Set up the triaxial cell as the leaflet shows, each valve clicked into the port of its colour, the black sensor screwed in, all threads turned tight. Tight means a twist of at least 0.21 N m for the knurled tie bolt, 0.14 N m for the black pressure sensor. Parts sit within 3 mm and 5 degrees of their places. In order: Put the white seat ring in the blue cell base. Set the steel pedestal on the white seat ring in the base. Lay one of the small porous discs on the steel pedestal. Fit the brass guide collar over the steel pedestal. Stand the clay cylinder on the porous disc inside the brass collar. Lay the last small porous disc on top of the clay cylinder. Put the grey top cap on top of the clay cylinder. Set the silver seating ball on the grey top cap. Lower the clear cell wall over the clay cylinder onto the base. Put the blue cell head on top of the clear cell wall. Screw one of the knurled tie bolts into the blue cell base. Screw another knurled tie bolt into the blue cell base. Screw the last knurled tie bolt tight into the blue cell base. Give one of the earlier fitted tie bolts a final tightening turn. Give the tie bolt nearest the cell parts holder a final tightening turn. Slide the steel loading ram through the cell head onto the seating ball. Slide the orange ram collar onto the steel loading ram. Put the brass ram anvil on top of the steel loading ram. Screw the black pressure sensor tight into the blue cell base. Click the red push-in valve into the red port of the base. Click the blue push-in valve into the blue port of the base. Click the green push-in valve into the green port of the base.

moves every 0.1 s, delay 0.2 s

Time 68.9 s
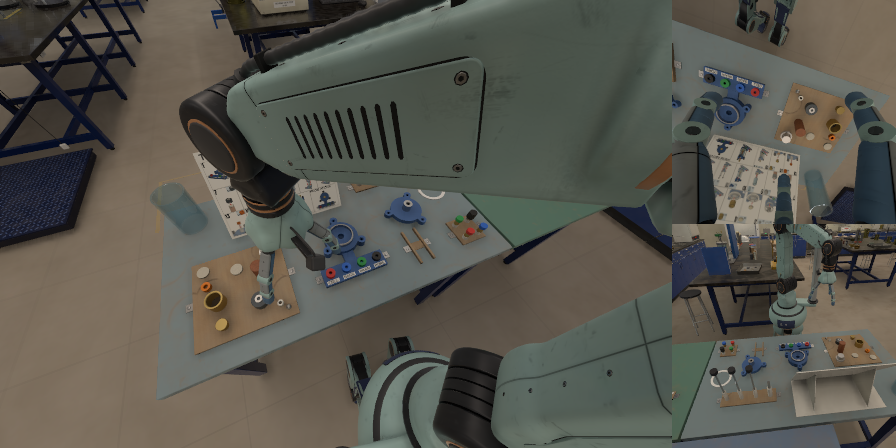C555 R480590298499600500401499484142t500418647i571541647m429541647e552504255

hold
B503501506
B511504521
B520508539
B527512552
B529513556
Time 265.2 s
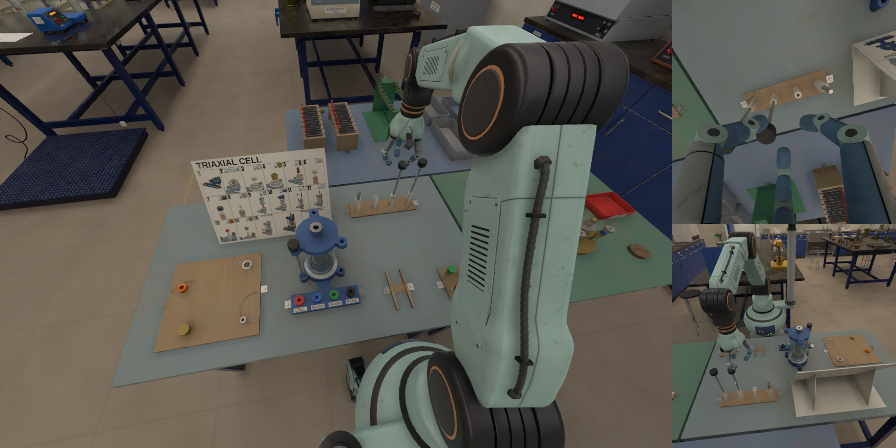C555 R552615398498600500414498551043t500470647i525514647m474514647e552532313

R508505508501490500500
R503502503500496500500
hold
hold
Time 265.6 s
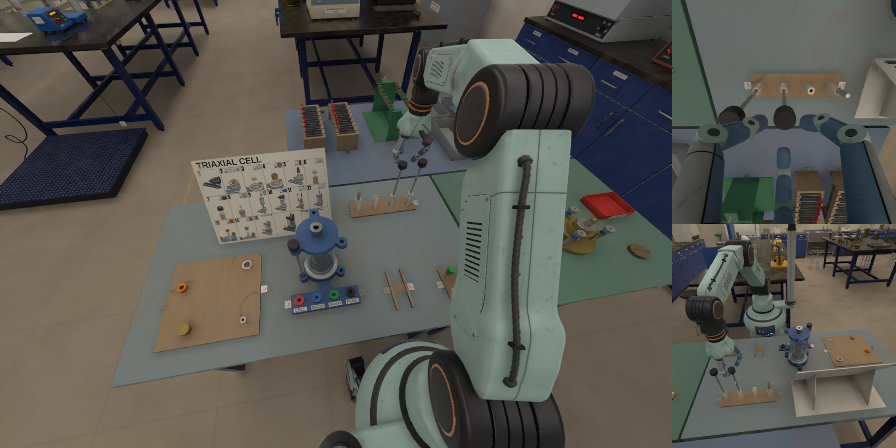C555 R557617403499600501406499534043t500470647i525514647m474514647e554536317

hold
R499506495
R499512492
R499514494501500499500
R500514497
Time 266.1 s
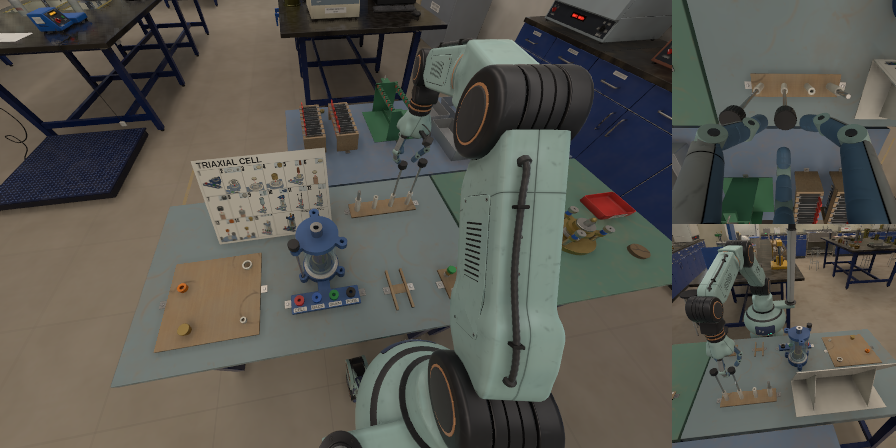C555 R557619401499600501406499534043t500470647i525514647m474514647e554535316

R500509499500500500500
hold
hold
hold
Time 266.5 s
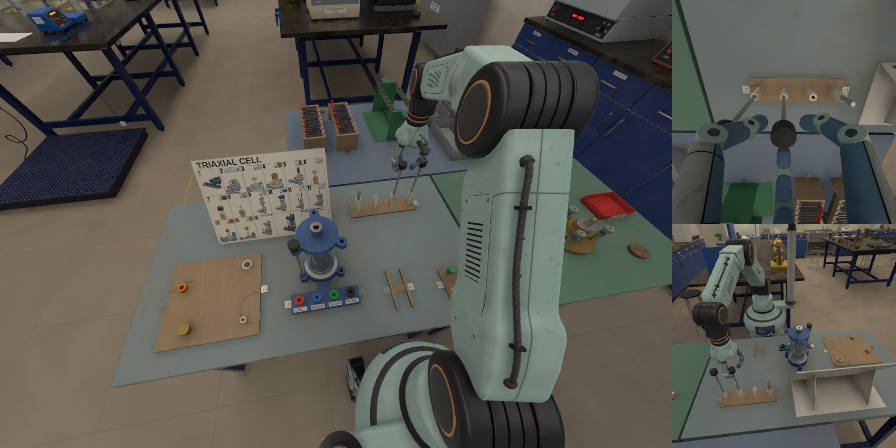C555 R557624400500600501406499534043t500470647i525514647m474514647e554535316

Rt500506500i496498500m505498500
hold
Rt500506500i496498500m505498500
Rt500506500i496497500m504497500
Rt500506500i496497500m504497500
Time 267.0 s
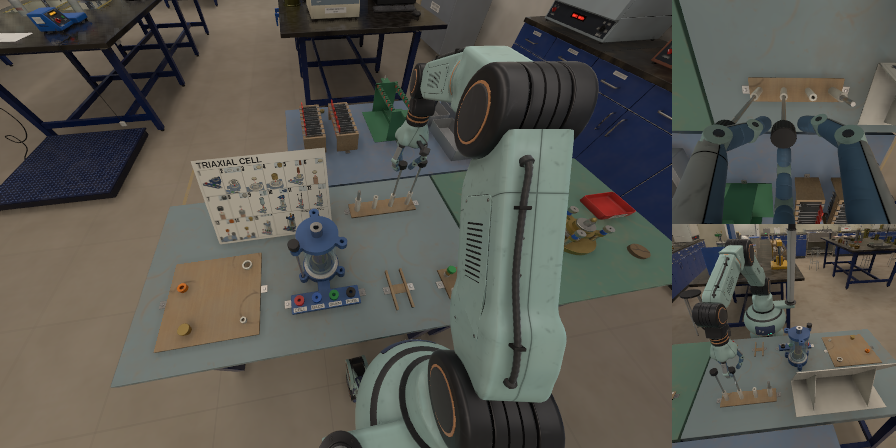C555 R557624400500600501406499534033t500476647i522513647m479513647e554535316

Rt500506500i496497500m504497500
Rt500501500i495498500m501500500
Rt500505497i494497497m506496497
Rt500510495i488493494m513493494
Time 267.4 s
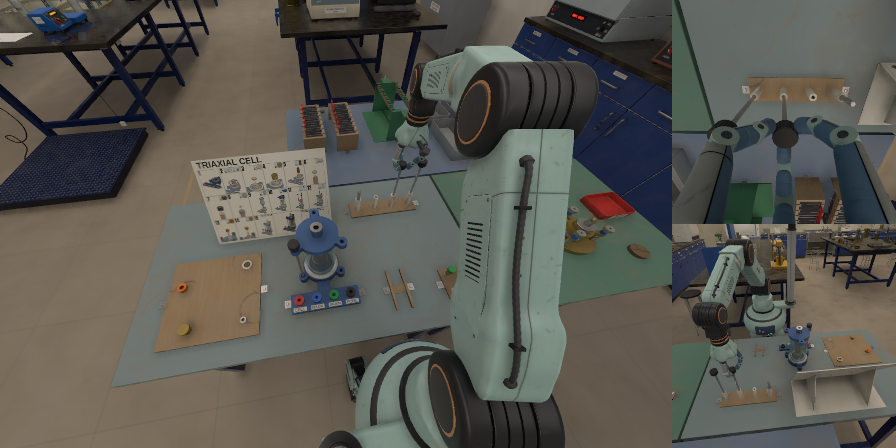C555 R557623400500600501406499534026t500481648i519511647m481511647e554535316

Rt500514493i484491490m518490490
Ri484491491
hold
hold
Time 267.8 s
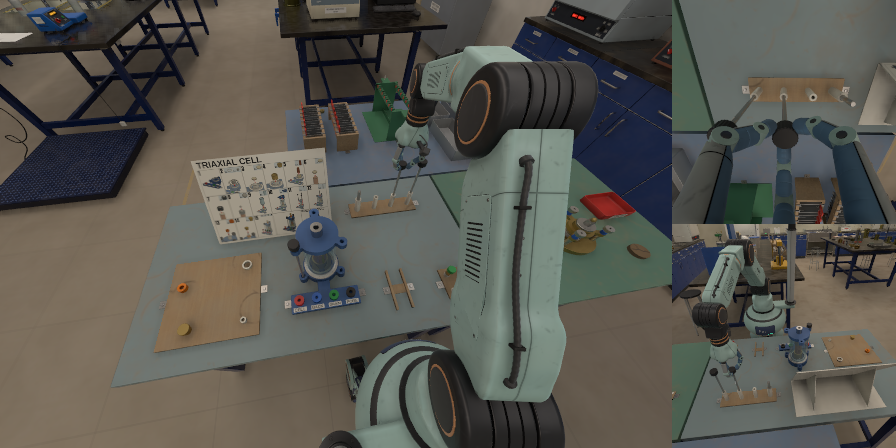C555 R557624400500600501406499534023t500482646i518510646m482510646e554535316

R500491500
R500481500
R500470499
R500464499
R499467499
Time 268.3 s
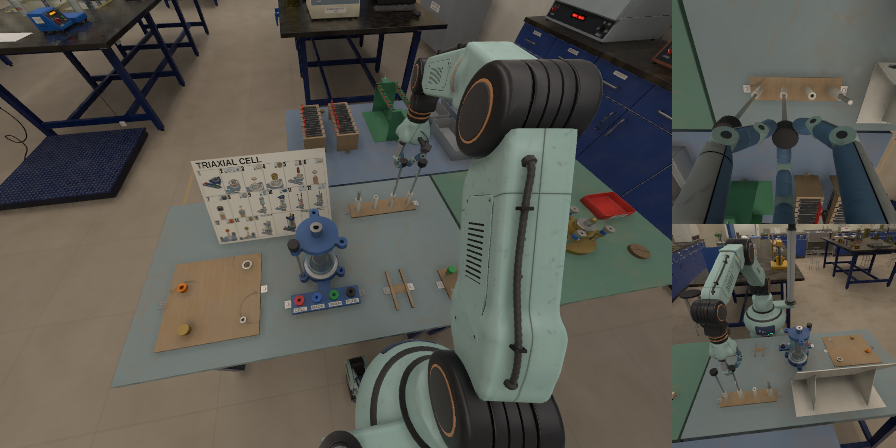C555 R557618400500600501406499534023t500482646i518510646m482510646e554533315

R496474498
R487478491
R477478483
R469477476
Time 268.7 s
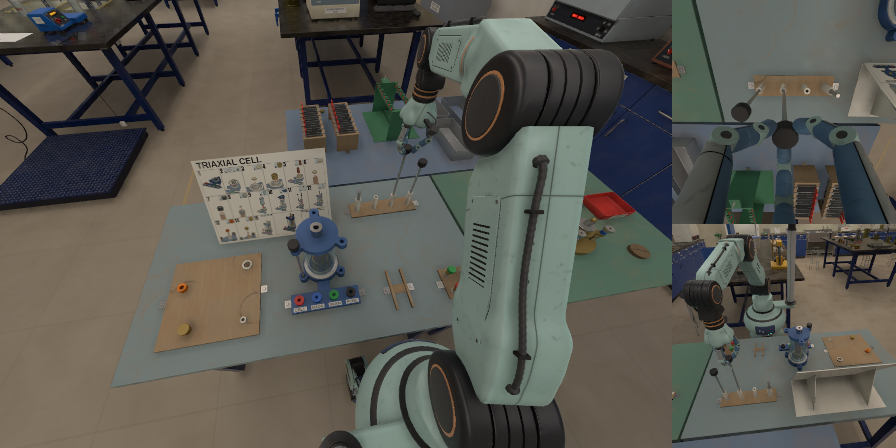C555 R555605399500600501406499535023t500482646i518510646m482510646e552530311

R465477472
R464478471
R463478471
R463479471
